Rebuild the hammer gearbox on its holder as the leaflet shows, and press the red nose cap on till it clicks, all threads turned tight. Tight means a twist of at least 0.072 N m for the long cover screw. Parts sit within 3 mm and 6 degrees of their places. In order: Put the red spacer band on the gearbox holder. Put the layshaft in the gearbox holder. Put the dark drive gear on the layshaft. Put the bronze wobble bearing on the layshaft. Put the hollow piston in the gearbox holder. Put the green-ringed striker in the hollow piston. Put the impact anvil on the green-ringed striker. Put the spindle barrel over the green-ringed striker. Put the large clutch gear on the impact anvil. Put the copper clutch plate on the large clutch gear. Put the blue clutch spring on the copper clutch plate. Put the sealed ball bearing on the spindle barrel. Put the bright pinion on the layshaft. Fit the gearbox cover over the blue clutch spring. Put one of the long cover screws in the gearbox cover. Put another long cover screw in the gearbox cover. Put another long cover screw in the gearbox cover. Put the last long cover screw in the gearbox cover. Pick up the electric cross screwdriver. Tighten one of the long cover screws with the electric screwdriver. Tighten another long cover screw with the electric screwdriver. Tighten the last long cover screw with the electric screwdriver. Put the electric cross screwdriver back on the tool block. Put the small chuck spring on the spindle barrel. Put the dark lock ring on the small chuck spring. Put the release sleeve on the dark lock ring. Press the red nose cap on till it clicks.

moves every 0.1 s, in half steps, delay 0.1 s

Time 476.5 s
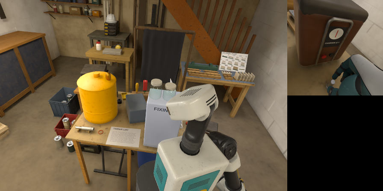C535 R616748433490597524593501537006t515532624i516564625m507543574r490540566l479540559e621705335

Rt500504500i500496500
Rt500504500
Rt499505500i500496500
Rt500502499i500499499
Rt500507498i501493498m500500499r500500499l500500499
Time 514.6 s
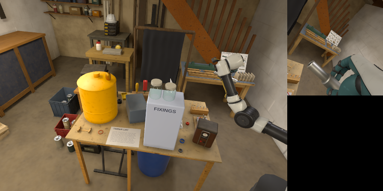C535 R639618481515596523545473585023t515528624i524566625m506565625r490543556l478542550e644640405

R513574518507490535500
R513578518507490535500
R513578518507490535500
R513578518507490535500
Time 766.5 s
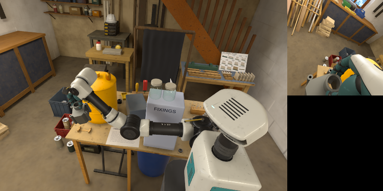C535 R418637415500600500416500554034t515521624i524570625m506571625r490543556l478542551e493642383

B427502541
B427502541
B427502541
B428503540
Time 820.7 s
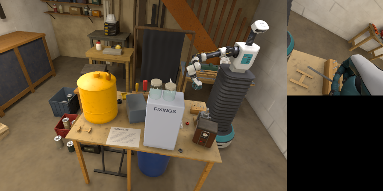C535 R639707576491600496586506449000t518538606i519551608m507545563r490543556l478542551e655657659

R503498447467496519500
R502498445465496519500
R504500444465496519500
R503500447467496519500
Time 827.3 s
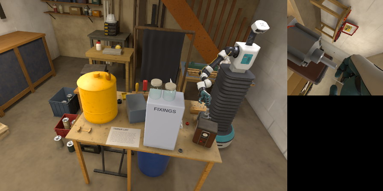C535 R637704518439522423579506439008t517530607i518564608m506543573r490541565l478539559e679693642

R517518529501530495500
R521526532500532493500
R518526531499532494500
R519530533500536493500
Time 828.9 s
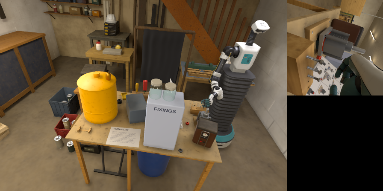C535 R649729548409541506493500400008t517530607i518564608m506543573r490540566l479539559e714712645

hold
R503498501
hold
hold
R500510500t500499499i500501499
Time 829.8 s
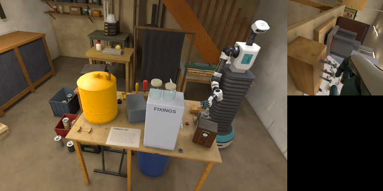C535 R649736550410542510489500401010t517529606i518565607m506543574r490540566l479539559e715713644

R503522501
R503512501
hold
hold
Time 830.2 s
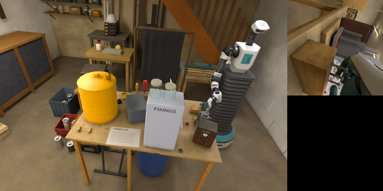C535 R649740550410542510489500401010t517529606i518565607m506543574r490540566l479539559e715713644

hold
hold
hold
R500496500500502500500
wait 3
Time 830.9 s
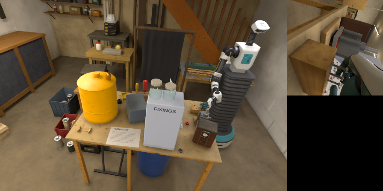C535 R649740550410542511488500401010t517529606i518565607m506543574r490540566l479539559e715713644

Rt500504500i500496500
hold
Rt500504500i500495500
Ri500495500
Rt500502500i500495500
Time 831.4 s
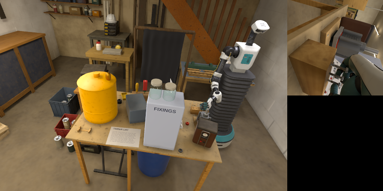C535 R649740550410542511488500401004t517533606i518561608m506543574r490540566l479539559e715713644

Rt500498500i500495500
Rt500496500i500495500
Ri500495500
Ri501495500
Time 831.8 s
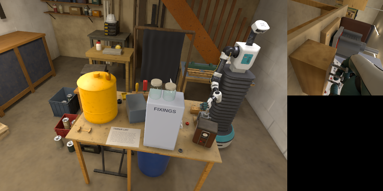C535 R649740550410542511488500401003t517531606i519555608m506543574r490540566l479539559e715713644

Rt501503500i501499499m500501499
Rt500504500i500498499m500501500
Rt500505500
Rt500505500
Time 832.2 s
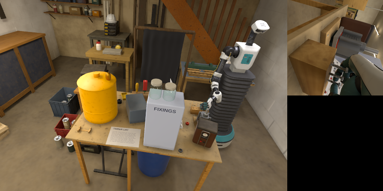C535 R649740550410542511488500401000t517534606i519552608m506544574r490540566l479539559e715713644

Rt500505500
R501490502t500504500
R501476502t500501500
R503464501t500501499i500497499
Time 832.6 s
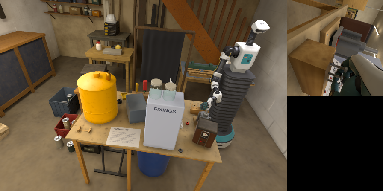C535 R649739550410542511488500401000t517538607i519552608m506544574r490540566l479539559e715713644

R503456501t501503497i501495497m500500497r500500497l500500498
R503456501t501504497i501494496
R501460502t500505497m500500497r500500497l501500497
R501470502m500500497r500500497
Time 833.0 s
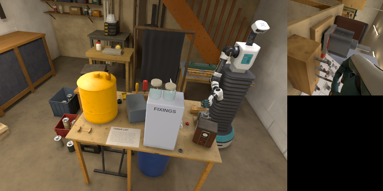C535 R649731550410543511488500401000t518538606i519552608m506544571r490540563l479539557e715713644

Rm500500497r500500497l501501498
Rm500500497r500500497l500500498
R503496501
Rt501505498m500500497r500501497l500500498
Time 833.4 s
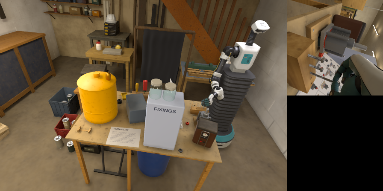C535 R649728550410543511488500401000t517538606i519551608m506544568r490540560l479539555e715712644

hold
hold
R502476499m500501497r499501498l500501498
R503452498500498500500
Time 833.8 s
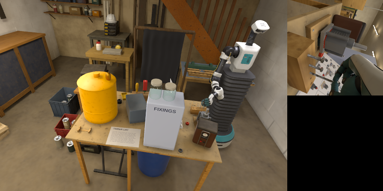C535 R649728550410542511488500401000t518538606i519552608m506544565r490541558l479540553e715712644

R506428490500490500500
R507416480500482500500r500502499l500501499
R509410464500474500500
R511414449500470500500
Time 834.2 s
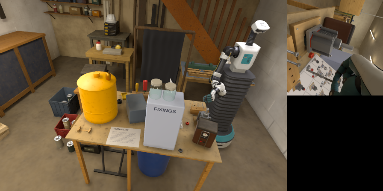C535 R649714546410543503497500400000t518538606i519551608m506545563r490543556l478541551e713712643

R516438430500468500500
R519464412500468500500
R520492404500468500500
R519506407498470501500
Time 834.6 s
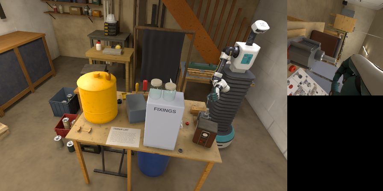C535 R653703530411543482520501402000t518538606i519551608m506545563r490543556l478542551e711708633

R515520428498476501500
R512524451500482500500
R507516477499490498500
hold
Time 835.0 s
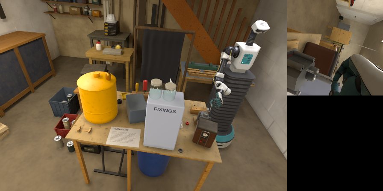C535 R655707515415542469535501406000t518538606i519551608m506545563r490543556l478542551e713705624

hold
R502496503500498500500
hold
hold
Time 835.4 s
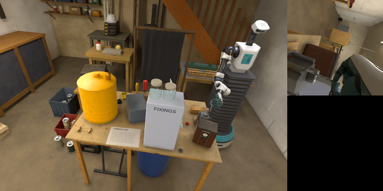C535 R655708515416543468536500407000t518538606i519551608m506545563r490543556l478542551e712705624

hold
R496502500498500504500
R493508500497500507500
R494508501499504505500
R500504500501508502500
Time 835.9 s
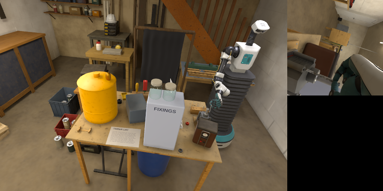C535 R654709515415540467536500407000t518538606i519551608m506545563r490543556l478542551e712705624

R504500500501510502500
R504500500501510502500
R503500501500510500500
R501500502500510500500
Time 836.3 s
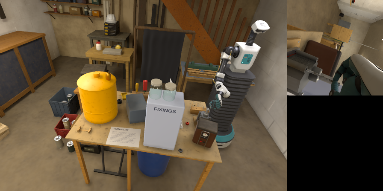C535 R654710515412539473530501405000t518538606i519551608m506545563r490543556l478542551e714705623

R502500503500510500500
R504500502501508502500
hold
R503496501500502500500
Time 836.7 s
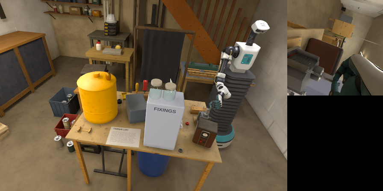C535 R654711515411540479523501403000t518538606i519551608m506545563r490543556l478542551e716704621

hold
hold
hold
R504498502499500503500
R507498503499502505500
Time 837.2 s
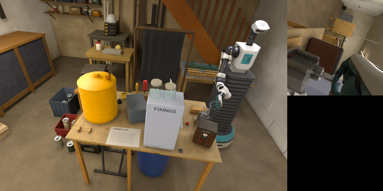C535 R654711515410540480522501403000t518538606i519551608m506545563r490543556l478542551e716704621

R507498503499502505500
R507498503499502505500
R507498503497502507500
R507498503497504507500
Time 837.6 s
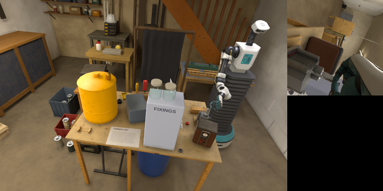C535 R655711515409536481521501402000t518538606i519551608m506545563r490543556l478542551e717705621

R507498503497504507500
R505502501499502505500
R504518502
R502532503
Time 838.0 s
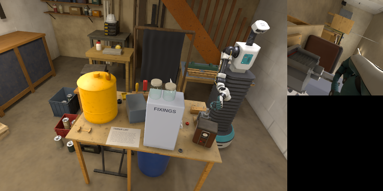C535 R655712515407532482519500402000t518538606i519551608m506545563r490543556l478542551e718705622

R502542503
R501544502
R501542502
R501538502
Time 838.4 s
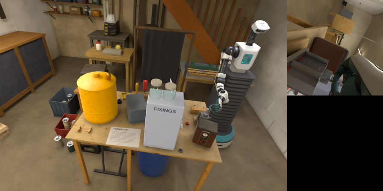C535 R655720516407532482519501402000t518538606i519551608m506545563r490543556l478542551e717706623

R503522501
R504506502
hold
hold
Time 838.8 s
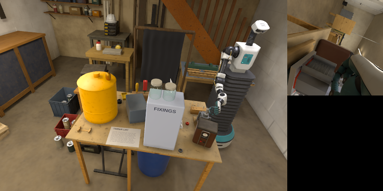C535 R655726515407532482519501402000t518538606i519551608m506545563r490543556l478542551e717706623

hold
Rt500502499i501497498
Rt501500500i500499500
Rt500498500i500502500
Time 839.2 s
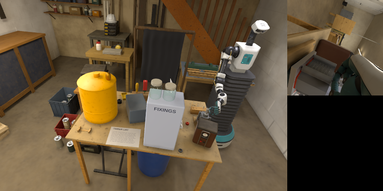C535 R655726516407532482519501402000t518538606i519552608m506545563r490543556l478542551e717706623

Rt500495500i499505500
Rt499490500i498512500m500500502r500499502l500499501
Rt500493500m500497504r500496504l501498505
Rt500497500m500498507r500499505l500499504
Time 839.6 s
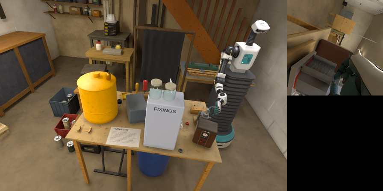C535 R655726516407532482519501402007t518531606i518560608m506545564r490542557l478541551e717706623

Rt500501500i500502500m500499507r500499503l500499503
R501486502m500501506r500501504l501499504
R501466502m500501504l501499504
R503444501r500501503
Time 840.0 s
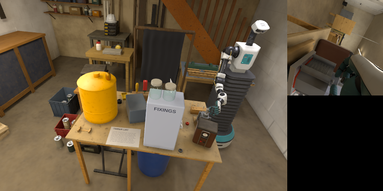C535 R655725516407532482519501402008t518530606i518564608m506543572r490541562l479539557e717706623

R503432501m500500502r500500502
R503424501l500500501
R501424502r500499501
R501428502r500499501
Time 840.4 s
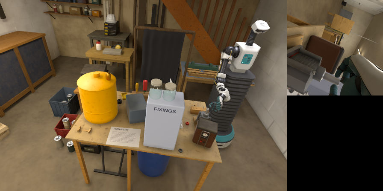C535 R655711515407532482519501402008t518530606i518564608m506543574r490541565l479539559e718705622

R501438502
R504458502
R504478502
hold
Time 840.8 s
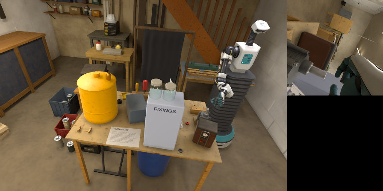C535 R655701516407532482519501402008t518530606i518564608m506543574r490540566l478539560e718704620

hold
hold
B501501499
B506506495
B513512489
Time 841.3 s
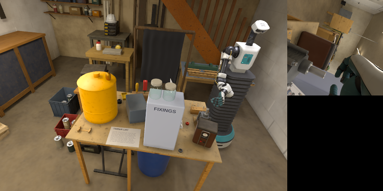C535 R655701516407532482519500402008t518530606i518564608m506543574r490540566l478539560e718704620

B520518483
B527523478
B533528473
B538533469
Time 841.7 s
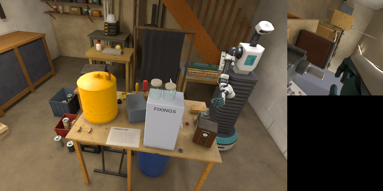C535 R655701513406532487514500401008t518530606i518564608m506543574r490540566l478539560e722704613

B542536465
B545539462
B548541461
B550542459
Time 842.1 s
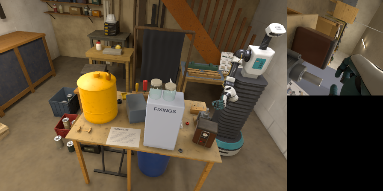C535 R653701506405532497503500400008t518530606i518564608m506543574r490540566l478539560e730704600

B549542459
B549542459
B547540462
B545538464
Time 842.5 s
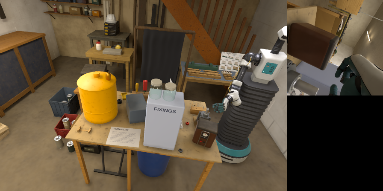C535 R650701498406532509491501400008t518530606i518564608m506543574r490540566l478539560e738704583

B540535466
B535531470
B530525475
B524520480
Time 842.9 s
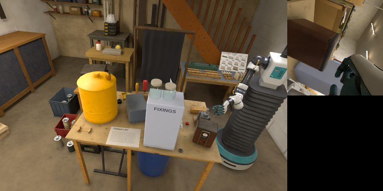C535 R647701492407532518481501402008t518530606i518564608m506543574r490540566l478539560e743704568

B517515486
B510509492
hold
hold
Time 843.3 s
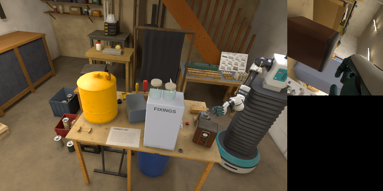C535 R645701490408532522477501403008t518530606i518564608m506543574r490540566l478539560e745704561

hold
hold
hold
hold
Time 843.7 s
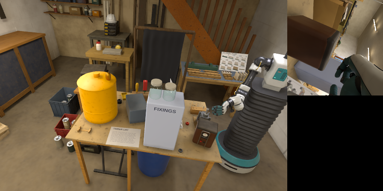C535 R645701491408532521478500403008t518530606i518564608m506543574r490540566l478539560e745704561

hold
hold
hold
hold
